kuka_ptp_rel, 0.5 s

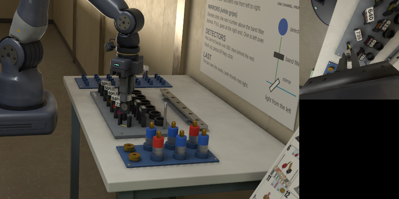R joints 38 22 101 0 56 7, 354 -233 104, 0 0 -100, 71 71 0, 15. Torso joints 484. Base. Camera 37 -1519 505, 28 91 -29, 96 -27 6

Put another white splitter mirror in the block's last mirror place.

PTP_REL {A1 -0.24, A2 0.44, A3 0.27, A4 0.00, A5 -0.70, A6 0.24}
GRIP(0.0)
